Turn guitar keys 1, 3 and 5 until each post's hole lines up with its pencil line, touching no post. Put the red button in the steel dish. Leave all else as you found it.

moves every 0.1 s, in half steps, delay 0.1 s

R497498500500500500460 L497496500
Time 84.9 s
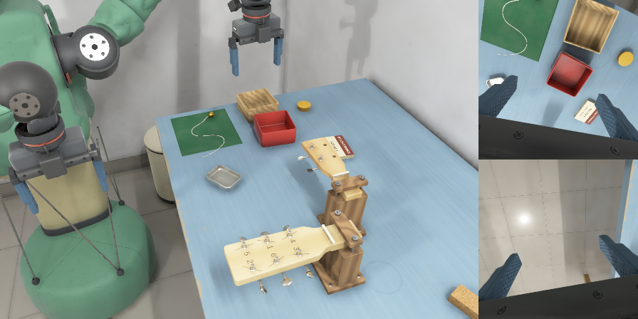C540 R419622373500600500590500544110e302587331 L506616481500600500590500544110e467547601

R510500503497512497460
R531502507493530497460
R548504510487548494460 L497498503
R555506511482560491460
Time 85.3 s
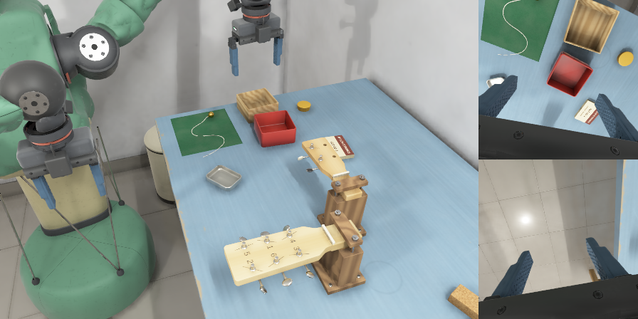C540 R422623373501600498594500535076e304585331 L506616481500600500590500544110e467547601

R557506510480568487465
R552504509481570482500
R548504508482570481500
R545504508485572477500
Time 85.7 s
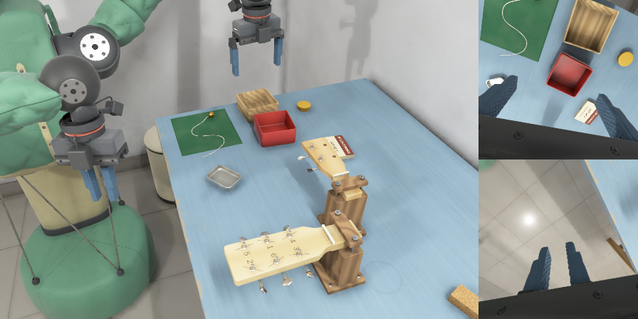C540 R435625375505598482598492485023e315579335 L506616481500600500590500544110e467547601

R543504507484570475500e548476523 L497496500
R542502505486568473500
R540500504485568470500
R539502506487568469500
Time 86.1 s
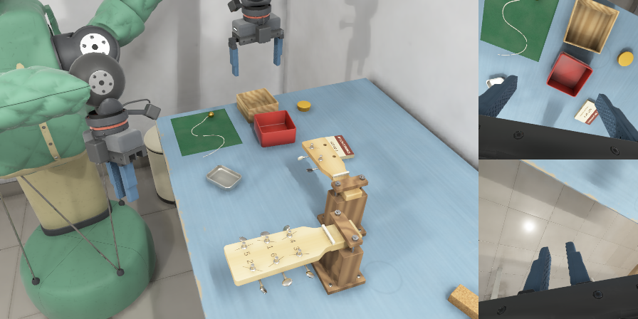C540 R445626376509594468577473442023e323574340 L506616481500600500590500544110e467547601

R537502504486566466500
R537502504488564464500
R536500506489562460500
R536500506490562458500
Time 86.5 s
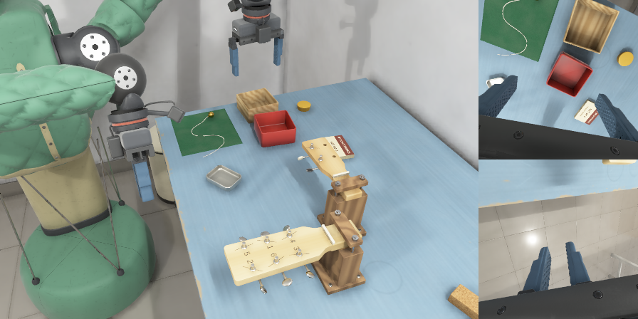C540 R453627377513588455534453419023e332571344 L506616481500600500590500544110e467547601

R535500505491560457500
R536500503491558454500
R537502504490558451500
R536500503490554451500
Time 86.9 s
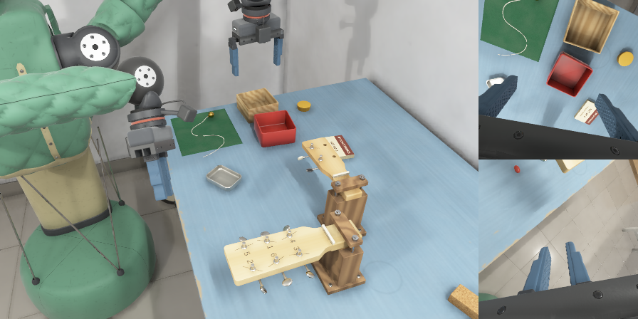C540 R460628378517581444488445417023e340572348 L506616481500600500590500544110e467547601

R536500506493554448500
R536500506494552447500
R537500504494550444500
R537500504494548444500
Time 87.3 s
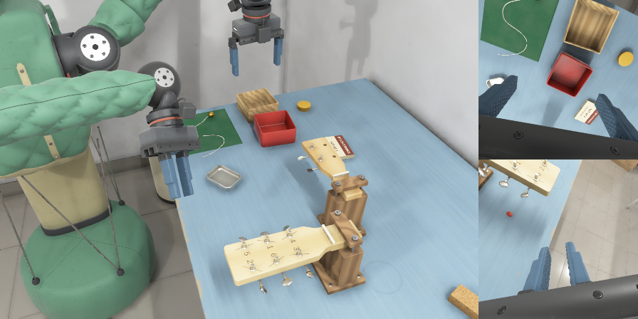C540 R469629379521570431435458437023e348575352 L506616481500600500590500544110e467547601

R537500504495546442500
R539502506495544439500
R542502505495542437500e547514530
R542500505496538435500e550500537
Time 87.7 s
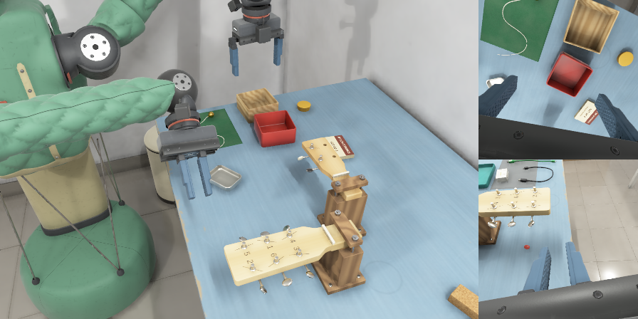C540 R478630379524558422407490464023e357582355 L506616481500600500590500544110e467547601

R545498505496536435500e548506536
R545502505499534435500e550504540
R550502505498532432500e553518540
R554502503498528432500e554540535
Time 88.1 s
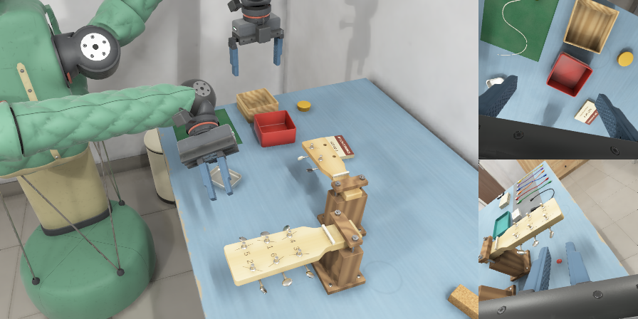C540 R488630380526545414407534489023e366581362 L506616481500600500590500544110e467547601

R557508500499524438500 L497496500
R558508495498520445500
R547508489497514462500
R535510482499506482500
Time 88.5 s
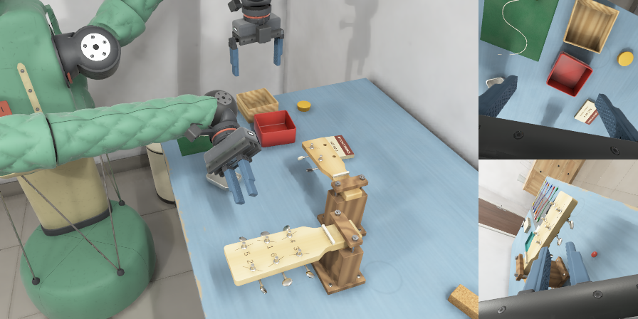C540 R500632379528533410428569503023e375589368 L506616481500600500590500544110e467547601

R516506480
R505502491
R498498499
hold
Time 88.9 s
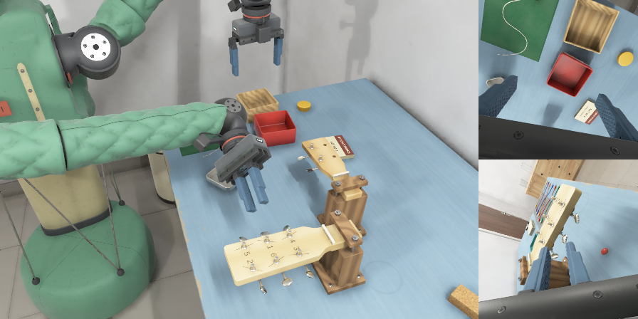C540 R504634376528531409431572504023e377593370 L506616481500600500590500544110e467547601

hold
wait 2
R494494501
R494492501
hold
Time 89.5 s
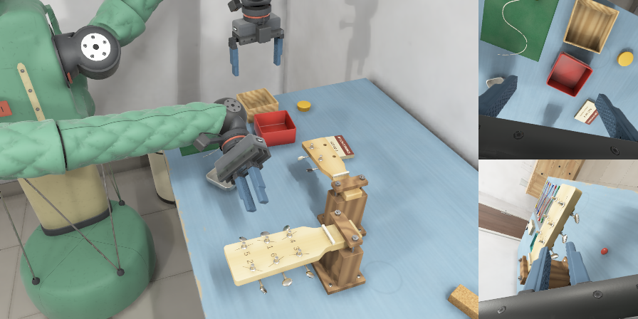C540 R503634376528531409431572504023e377593369 L506616481500600500590500544110e467547601

hold
hold
R500510490503502490500
R504522475505506481500
R506528464507510472500
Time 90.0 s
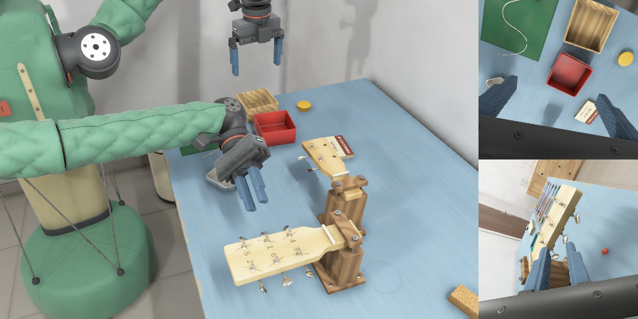C540 R504634376528531409432573505023e377593369 L506616481500600500590500544110e467547601

R506524464508510471500
R506518467506506479500
R505512471503502490500
R504506475
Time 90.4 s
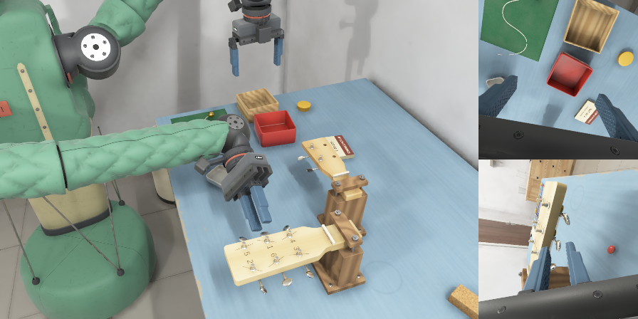C540 R505640369528531409446583512023e376602367 L506616481500600500590500544110e467547601

R503504480
hold
hold
R497496500
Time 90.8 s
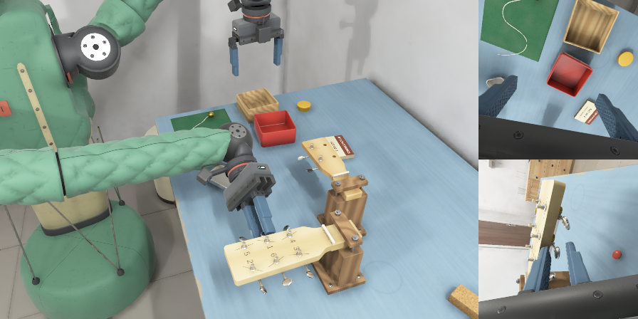C540 R507642364528531409448584513023e376603366 L506616481500600500590500544110e467547601

hold
R497496500500500500485
R499496502499500502500
R499496502495498509500
R496498502486486543497e515468520
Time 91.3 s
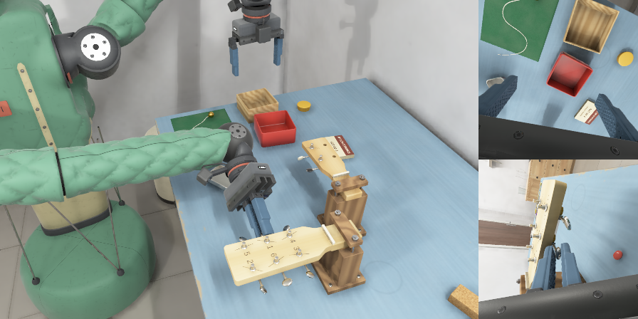C540 R507641364528531409447584512009e376603366 L506616481500600500590500544110e467547601

R496498502476472581500
R496500502471466603500
R496500502469466606500
R496498502470466604500
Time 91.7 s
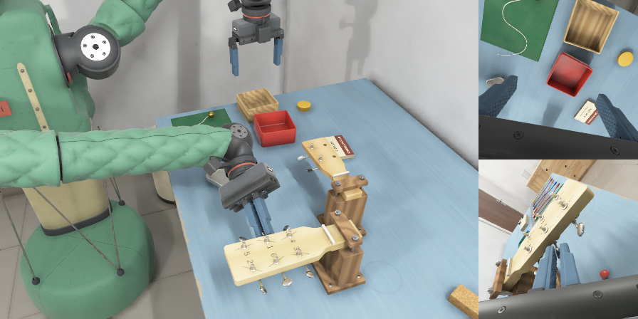C540 R507641364529531409415551490007e377592369 L506616481500600500590500544110e467547601

R496498502469464606500e522438546
R496496502469464606504
R496496502467464605497
R496496502469468599497
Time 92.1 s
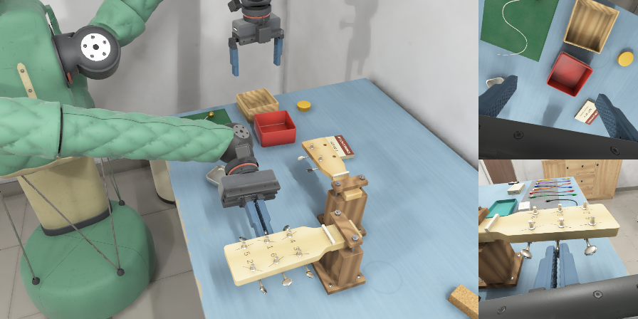C540 R507642364528531409410477464007e379577377 L506616481500600500590500544110e467547601

R497494500469468596497e516484528
R497494503472468593500e511508509
R499496502474470590500e507514503
R499496502473468591497e509512505
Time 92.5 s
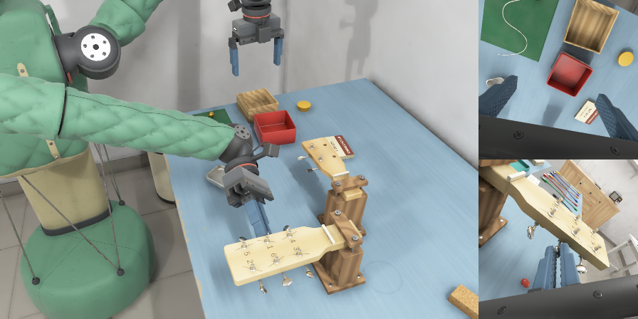C540 R507642364528530409456420460008e380571382 L506616481500600500590500544110e467547601

R500498503473468591505e509512505
R500498503474468590500e507520498
R500500503474468592500e507514503
R499500502476468591500e507512503
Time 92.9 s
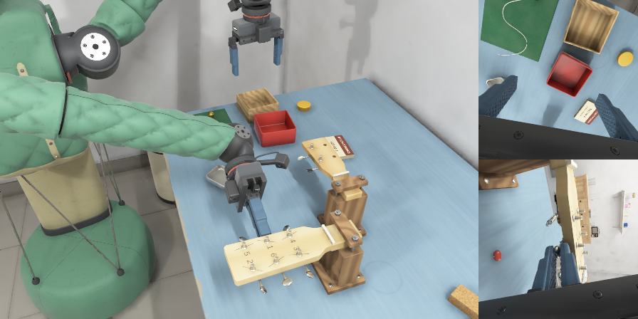C540 R507641364527530409514405473008e381571382 L506616481500600500590500544110e467547601

R497500503473468594500e509508508
R497500503474468592500e509514502
R497500503476472584500e508520499
R497500503482478567500e506532489
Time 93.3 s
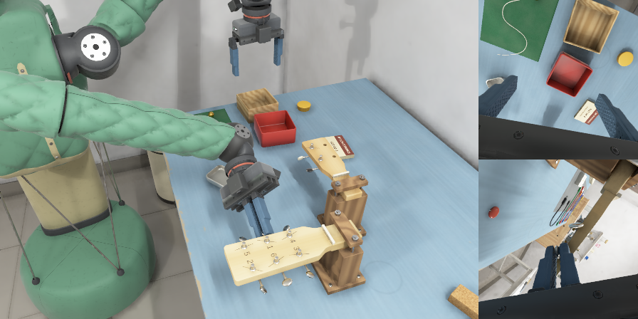C540 R507641364528530409578438504007e381570383 L506616481500600500590500544110e467547601

R497500500488484544516e506536487
hold
R497500500508508481500
R497498503521522435500
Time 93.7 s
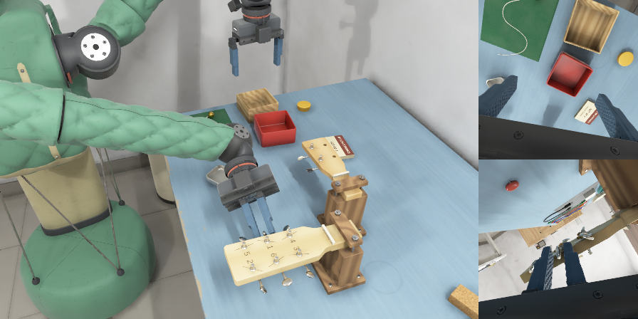C540 R507642364529530409593468519023e380573380 L506616481500600500590500544110e467547601

R496498502530532406500
R496496499532536393500
R497496500532538390500e498588468
R497498500532536393500
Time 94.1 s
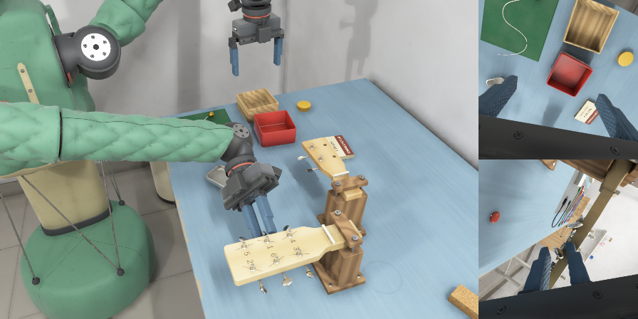C540 R507642364528531409562422492023e378583373 L506616481500600500590500544110e467547601

R497498500531536394500
R497496500531538391500
R497496503531536394500
R497498500531536391500e499602489
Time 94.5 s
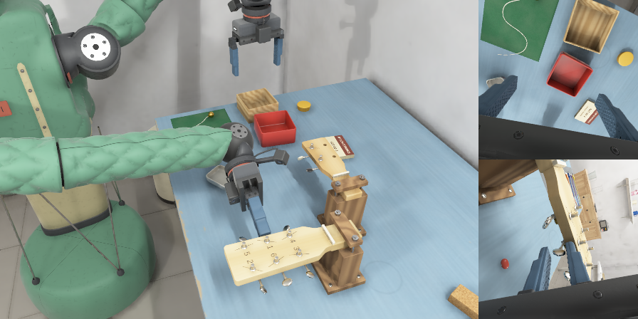C540 R507642364528531409488407464023e376599367 L506616481500600500590500544110e467547601

R497498500531536391500
R499498502531536394500
R499496502531536394500e507562508
R499496502531538391500e510528510
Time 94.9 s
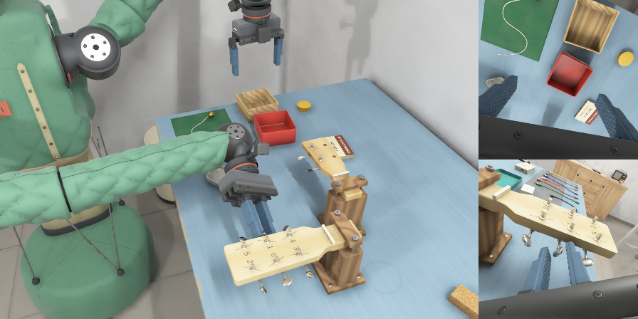C540 R507642364528532409421454459023e375618364 L506616481500600500590500544110e467547601

R497494503527534406500e510494510 Le512504492
R497496503522526425500e509476508 Le513502493
R497494500515516450485e509462508
Re507466508
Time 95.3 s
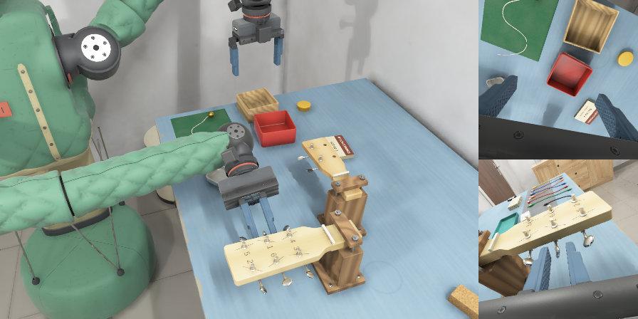C540 R507641364528531409405522478023e375618364 L506616481500600500590500544110e467547601

R499496502497496513500e510452513
R497496503486484546500
R496496502479478568500
R496494502474472587497e516430525
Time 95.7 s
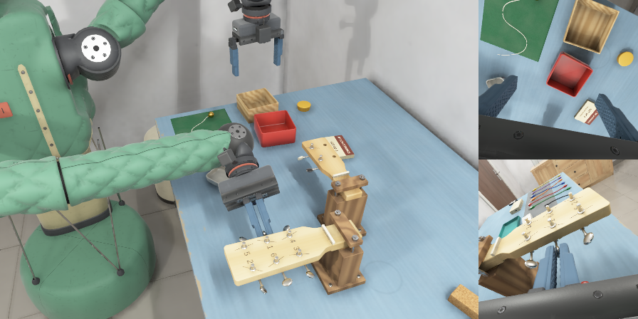C540 R507642364528531409404518476006e375608365 L506616481500600500590500544110e467548601

R496494502471468597500
R497494500468464603500
R497494500468462607500
R499494502468464603507e516450534
